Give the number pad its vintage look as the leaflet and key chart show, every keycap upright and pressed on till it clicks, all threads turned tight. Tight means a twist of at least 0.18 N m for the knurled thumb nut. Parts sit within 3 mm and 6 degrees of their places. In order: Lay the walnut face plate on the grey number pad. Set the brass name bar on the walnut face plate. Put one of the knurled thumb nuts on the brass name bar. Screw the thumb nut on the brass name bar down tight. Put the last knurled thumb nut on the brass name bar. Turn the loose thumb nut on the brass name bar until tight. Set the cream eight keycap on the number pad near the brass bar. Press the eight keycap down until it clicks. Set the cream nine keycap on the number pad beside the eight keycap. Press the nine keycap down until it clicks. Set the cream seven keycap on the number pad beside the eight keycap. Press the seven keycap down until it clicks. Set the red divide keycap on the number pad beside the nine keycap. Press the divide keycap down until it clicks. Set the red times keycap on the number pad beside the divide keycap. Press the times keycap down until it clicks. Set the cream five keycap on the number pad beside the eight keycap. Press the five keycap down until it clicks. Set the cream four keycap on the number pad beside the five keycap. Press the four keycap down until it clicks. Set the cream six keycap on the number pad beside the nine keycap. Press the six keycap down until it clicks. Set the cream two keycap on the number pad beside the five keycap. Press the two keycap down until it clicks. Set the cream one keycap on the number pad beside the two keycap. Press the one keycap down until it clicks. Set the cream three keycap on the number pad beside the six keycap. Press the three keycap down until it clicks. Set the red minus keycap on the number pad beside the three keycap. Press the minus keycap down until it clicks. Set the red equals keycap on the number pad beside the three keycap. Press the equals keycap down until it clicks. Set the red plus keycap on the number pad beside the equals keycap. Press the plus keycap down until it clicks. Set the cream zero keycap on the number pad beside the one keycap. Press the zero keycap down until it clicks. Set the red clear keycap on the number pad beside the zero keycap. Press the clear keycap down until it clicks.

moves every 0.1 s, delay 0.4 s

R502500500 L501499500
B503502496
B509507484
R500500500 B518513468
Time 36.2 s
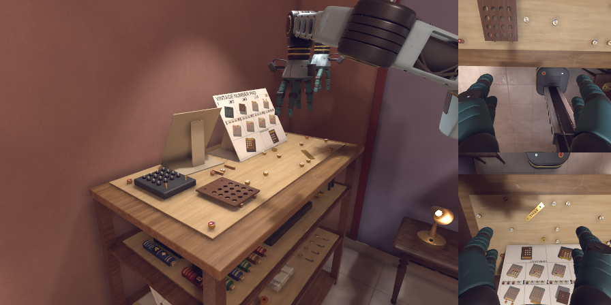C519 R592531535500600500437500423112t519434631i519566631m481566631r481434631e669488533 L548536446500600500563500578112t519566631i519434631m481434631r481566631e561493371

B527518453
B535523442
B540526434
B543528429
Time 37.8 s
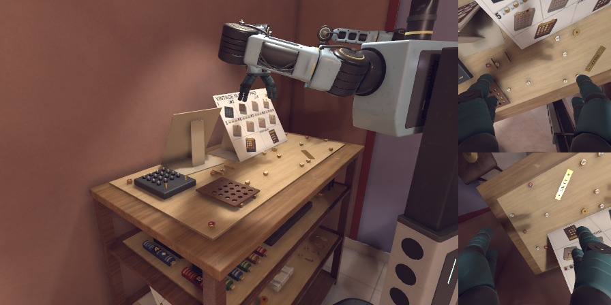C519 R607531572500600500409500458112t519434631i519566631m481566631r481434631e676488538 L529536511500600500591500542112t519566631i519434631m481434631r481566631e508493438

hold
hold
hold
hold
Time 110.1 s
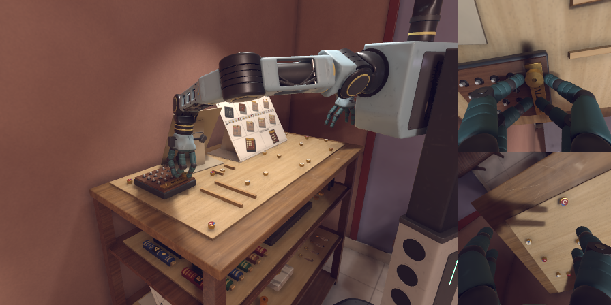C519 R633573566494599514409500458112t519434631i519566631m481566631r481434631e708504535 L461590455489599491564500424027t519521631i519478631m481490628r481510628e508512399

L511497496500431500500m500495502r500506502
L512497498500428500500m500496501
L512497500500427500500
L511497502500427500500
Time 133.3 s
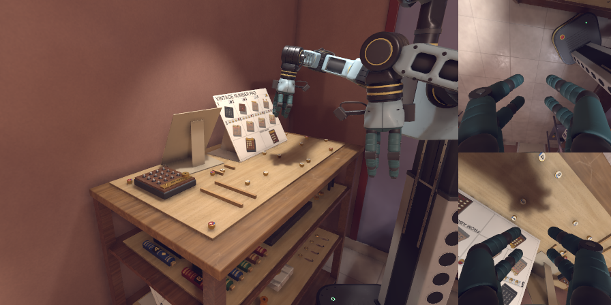C519 R552555519485599500500500400036t519474631i519526631m481526631r481474631e607506580 L578555377513599491554500584030t518523631i519477631m481477631r481523631e629521335

R501524501e500525499 L501524500e498527500
R501524501e499527499 L501525500e498530500
R501521500e499526499 L501521500e496532501
R501515500e499520499 L501515500e496526501
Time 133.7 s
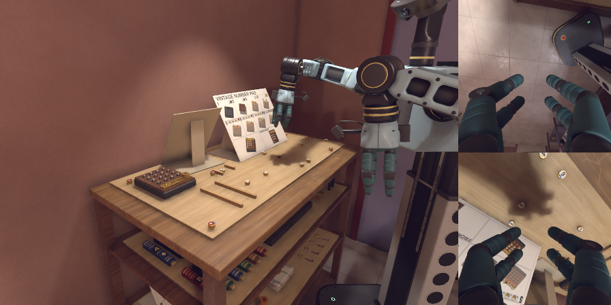C519 R552564519485599500500500400036t519474631i519526631m481526631r481474631e607515580 L578564377513599492554500584030t518523631i519477631m481477631r481523631e629529335

hold
hold
hold
hold
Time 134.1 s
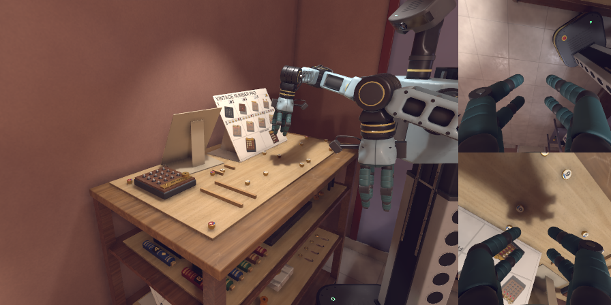C519 R552571519485599500500500400036t519474631i519526631m481526631r481474631e607523580 L578571377513599492554500584030t518523631i519477631m481477631r481523631e628538335

R508499505498493495500
R517498512496485490500
R529501527493472487500
R538505542491460488500
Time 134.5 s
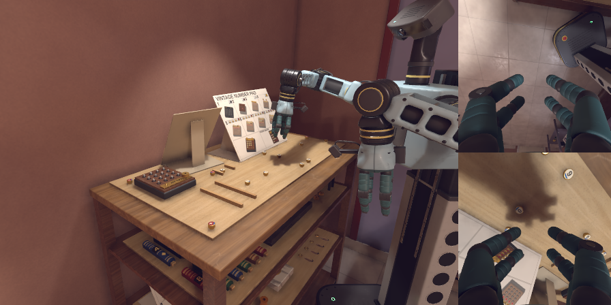C519 R552574519485599500500500400036t519474631i519526631m481526631r481474631e607526580 L578574377513599492554500584030t518523631i519477631m481477631r481523631e628542335

R543509557489452493500
R544511566489448498500
R543511571491447505500
R541510573492448510500
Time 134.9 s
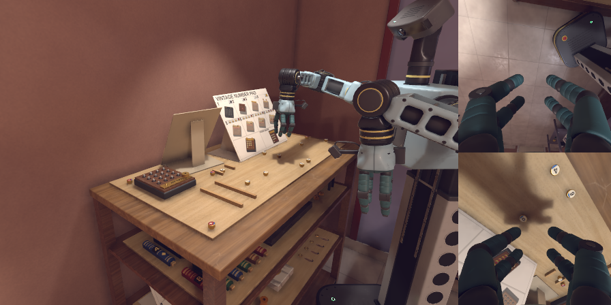C519 R556574522493600495513496401036t519474631i519526631m481526631r481474631e611528582 L578574376513599492554500584030t518523631i519477631m481477631r481523631e628542335

R538510575494448514500e574531496
R536509577496448517500e564531489
R533509578497448520500e556525486 L501500500
R530509579499447523500e549517484
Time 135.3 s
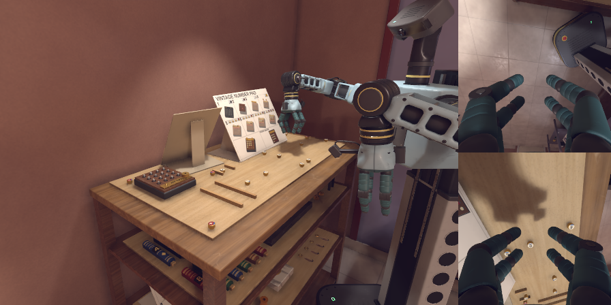C519 R572577545504598481569484429036t519474631i519526631m481526631r481474631e633537589 L578574377513599492554500584030t518523631i519477631m481477631r481523631e628542335

R526509580502447526500e539513485
R522508581505446528500e528513487
R516508579508446531500
R509508577511447533500
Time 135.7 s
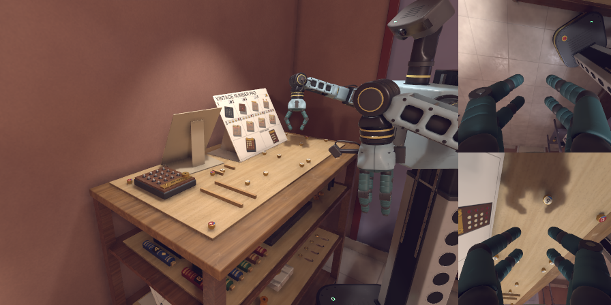C519 R583580569497597475598498480036t519474631i519526631m481526631r481474631e656547587 L578574377513599492554500584030t518523631i519477631m481477631r481523631e628542335

R499508572514448535500e497510499
R488507566518450537500e488509503
R472507558522453539500e481509505
R457506550526456541500e476507507
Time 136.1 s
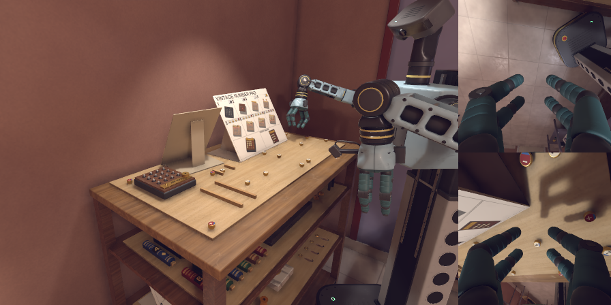C519 R589583595481594472587529539036t519474631i519526631m481526631r481474631e666551582 L578574377513599492554500584030t518523631i519477631m481477631r481523631e628542335

R442506539529462541500e472506508
R432504529531467540500e471505507
R428503518529474536500e470504506
R431502510526481532500
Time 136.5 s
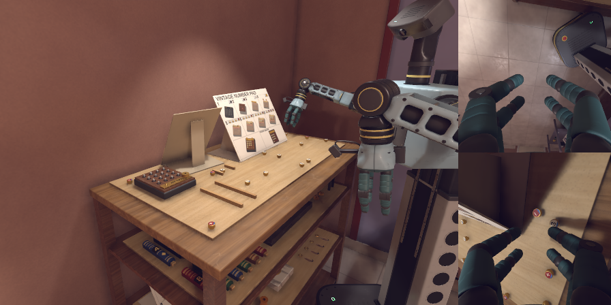C519 R583585616459586471536544582036t519474631i519526631m481526631r481474631e664554583 L578574377513599492554500584030t518523631i519477631m481477631r481523631e628542335

R444501504520488525500
R459500501515493518500
R476499500
R488499500505499505500
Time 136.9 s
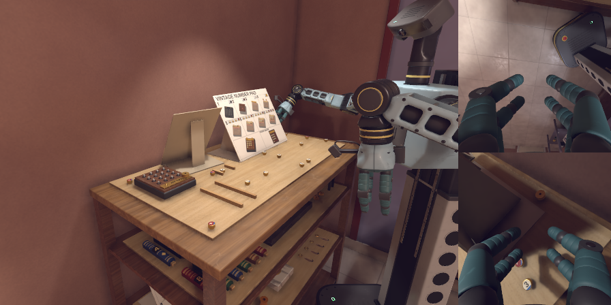C519 R561587625434571476486520597036t519474631i519526631m481526631r481474631e654555586 L578574377513599491554500584030t518523631i519477631m481477631r481523631e628542335

hold
hold
hold
hold
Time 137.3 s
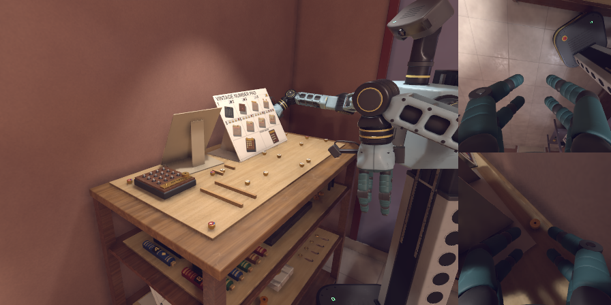C519 R548587626424561480476501597036t519474631i519526631m481526631r481474631e648555587 L578574377513599491554500584030t518523631i519477631m481477631r481523631e628542335

hold
hold
R501499498
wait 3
R489503496
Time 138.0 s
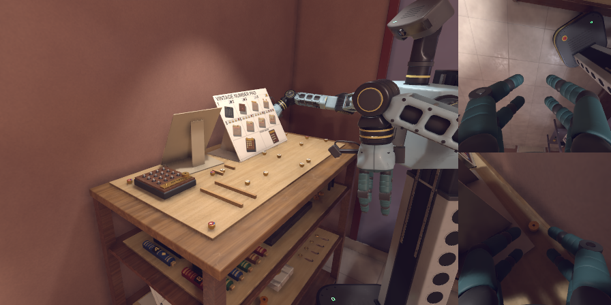C519 R547587626423561481476500597036t519474631i519526631m481526631r481474631e647555587 L578574377513599491554500584030t518523631i519477631m481477631r481523631e628542335

R475507492
R463510488500501500500
R459512488
R465513490500502501500
R474515493
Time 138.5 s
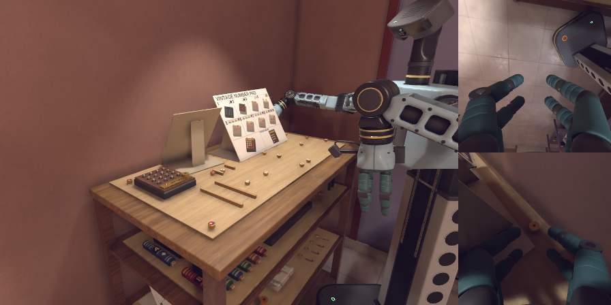C519 R546587626423561481476500597036t519474631i519526631m481526631r481474631e647555587 L578574377513599491554500584030t518523631i519477631m481477631r481523631e628542335

R483517495
R489517497500501500500
R494513498
hold
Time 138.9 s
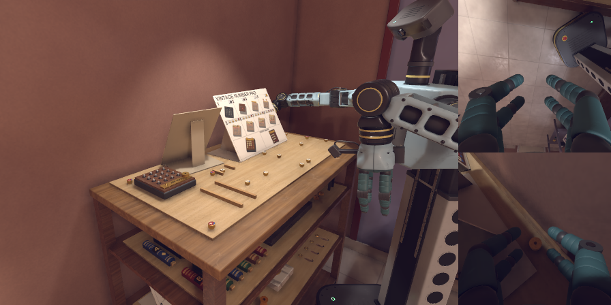C519 R533591622423561481476500597036t519474631i519526631m481526631r481474631e638547589 L578574377513599491554500584030t518523631i519477631m481477631r481523631e628542335

hold
hold
hold
Rt500505500i500495500m500495500r500505500
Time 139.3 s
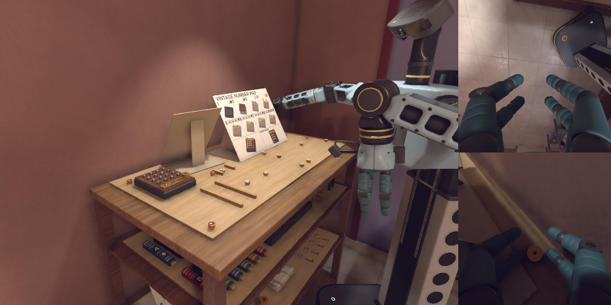C519 R529596621422560482477500597036t519474631i519526631m481526631r481474631e631540589 L578574377513599491554500584030t518523631i519477631m481477631r481523631e628542335

R501499498
Ri500495500m500495500r500505500
Rt500505500i500495500m500495500r500505500
Rt500505500i500495500m500495500r500505500
Ri500495500m500495500r500505500
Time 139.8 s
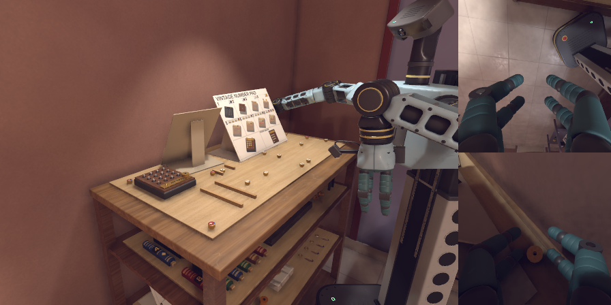C519 R528597621422560482477500597036t519474631i519526631m481526631r481474631e630540589 L578574377513599491554500584030t518523631i519477631m481477631r481523631e628542335

Rt500505500i500495500m500500499r500501500
Rt500505500i500495500m500500499r500500499
Ri500495500r500500499
Rt500505500i500495500
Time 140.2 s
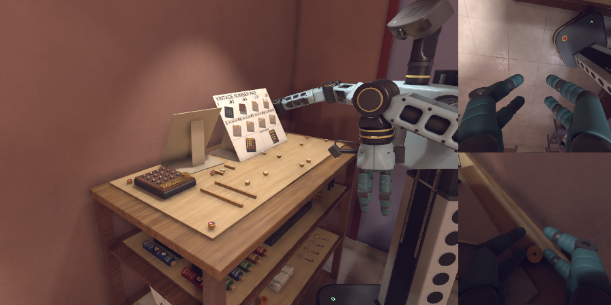C519 R528597621422560482477500597024t519480631i519520631m481521631r481480631e631540589 L578574377513599491554500584030t518523631i519477631m481477631r481523631e628542335

Rt500505500i500495500m500500501
Rt500505500i500495500m500501500
Rt500505500i500495500
Rt500505500i500495500
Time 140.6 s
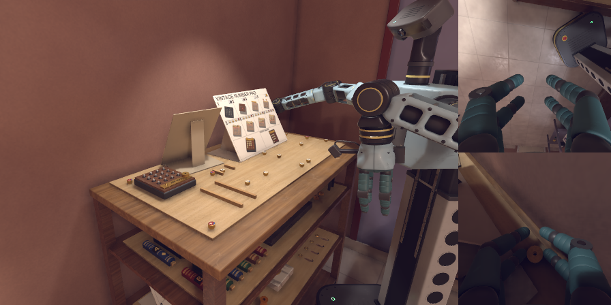C519 R528597621422560482477500597011t519487631i519514631m481521631r481480631e631540589 L578574377513599491554500584030t518523631i519477631m481477631r481523631e628542335

Rt500501499i500498499m500496499r500502499
Rt500505497i500491496m500489497r500510497
Rt500508496i500486493m500483495r500515495
Rt500507497i500488494m500486496r500513496
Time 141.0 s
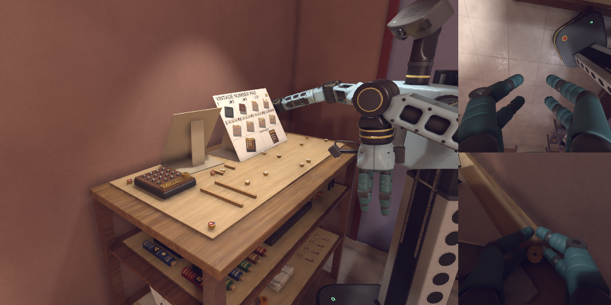C519 R528597621422560482477500597000t519492631i519509631m481521631r481480631e631540589 L578574377513599491554500584030t518523631i519477631m481477631r481523631e628542335

Rt500502499i500496498m500495499r500505499
Ri500497498m500495499
Rt500501500
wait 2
Rt500502499
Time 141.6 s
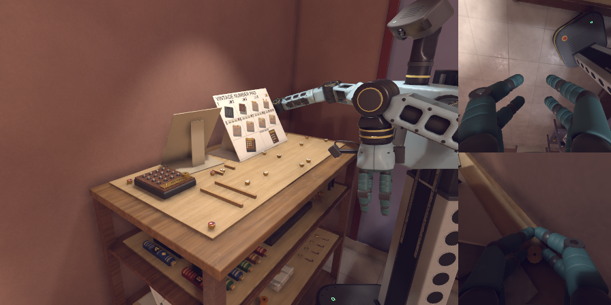C519 R528597621422560482477500597000t519494630i519506631m481519631r481481630e631540589 L578574377513599491554500584030t518523631i519477631m481477631r481523631e628542335

hold
hold
hold
hold
hold
hold
Ri500497499
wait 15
Ri500496499
hold
hold
Ri500496498
hold
hold
hold
hold
hold
hold
hold
hold
hold
hold
hold
R501497499
R502493499
R507487500
R515481502e520509502
R528478506e531512502 Le499500499
R540477509
R550476513501499499500
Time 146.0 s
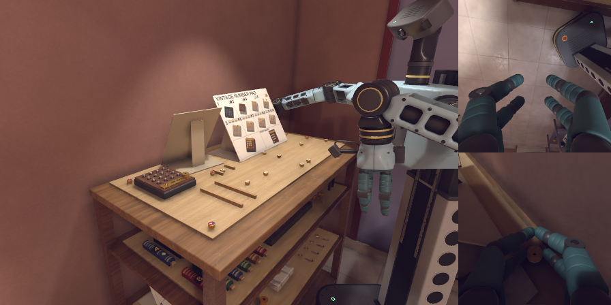C519 R528597621423561482477500597000t519494630i519507630m481519631r481481631e631540589 L578574377513599491554500584030t518523631i519477631m481477631r481523631e628542335

R555473514501498498500
R561468513501495496500i500497498
R566463511501493493500
R570458506501491491500
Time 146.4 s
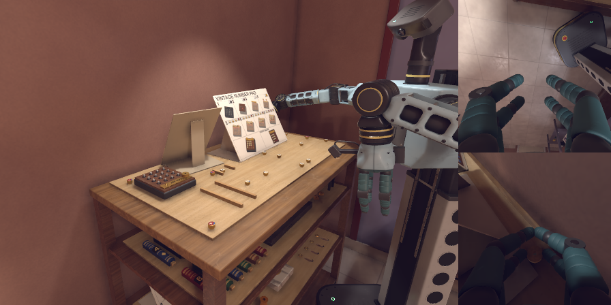C519 R535591622422560482477500597000t519494630i519507630m481519631r481481631e640544589 L578574377513599491554500584030t518523631i519477631m481477631r481523631e628542335

R572457498501489490500i500497499e527500493
R568460483500487490500e526503492
R561466466500485490500
R541478445499486491500
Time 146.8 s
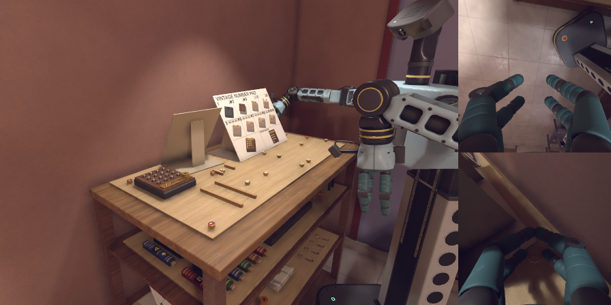C519 R554581627425563480474500596000t519494630i519507630m481519631r481481631e653547587 L578574377513599491554500584030t518523631i519477631m481477631r481523631e628542335

R520491429499487493500
R499503420498489495500e523507488
R486510417498491497500e516510490
R477514417498492499500
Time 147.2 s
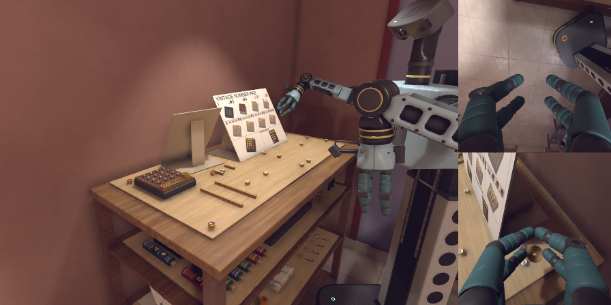C519 R576568623436571472462502593000t519494630i519507630m481519631r481481631e663548585 L578574377513599491554500584030t518523631i519477631m481477631r481523631e628542335

R472516418497493500500i500496499
R468516419497494501500
R467516420497495502500e489497506
R465515420497496503500e483497509
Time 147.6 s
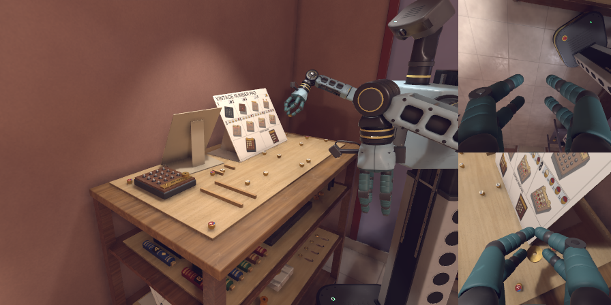C519 R580567600444575465452505588000t519494630i519507630m481519631r481481631e671550580 L579574377513599491554500584030t518523631i519477631m481477631r481523631e628542335

R464513420497497503500e476496512
R463510421497497504500 Le500499500
R463507421498497505500
R463504421498497507500
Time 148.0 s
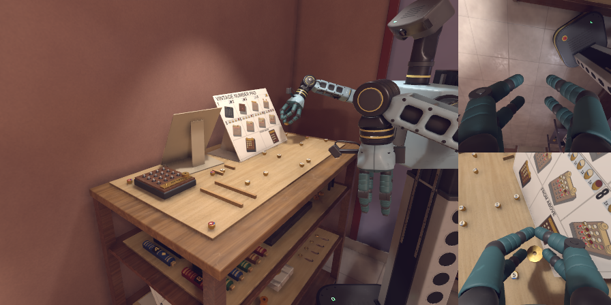C519 R571572578446575461447506585000t519494630i519507631m481519631r481481631e671550580 L578574377513599491554500584030t518523631i519477631m481477631r481523631e628542335

R463502420497498507500
R463503421497498508500
R464507422497499509500
R469523431497499509500
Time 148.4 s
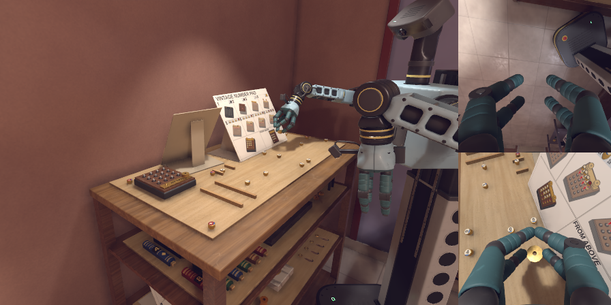C519 R557577550445572458444505583000t519494630i519507631m481519631r481481631e662548585 L578574377513599491554500584030t518523631i519477631m481477631r481523631e628542335

R475538442497499509500
R486547461
R495547477
R500538490498499502500
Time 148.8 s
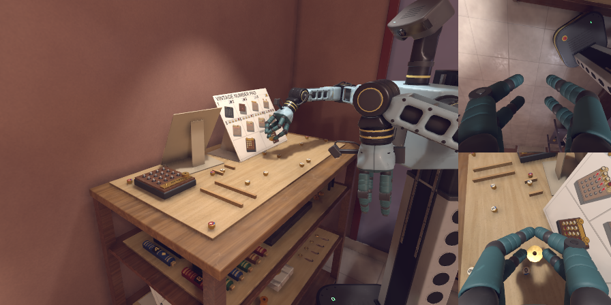C519 R543578525440567457443502582000t519494630i519507631m481519631r481481631e641541589 L578574377513599491554500584030t518523631i519477631m481477631r481523631e628542335

R502527496
R502515499
hold
hold
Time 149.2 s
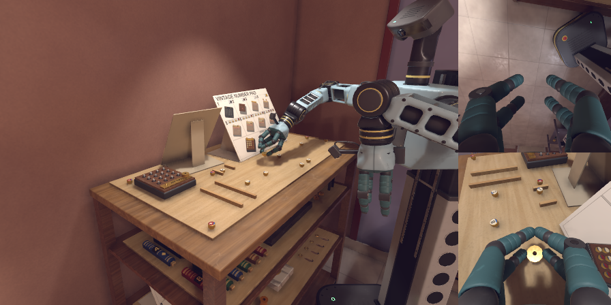C519 R536590510435562456443499582000t519494630i519507631m481519631r481481631e625540588 L578574377513599491554500584030t518523631i519477631m481477631r481523631e628542335

hold
hold
R501501500
hold
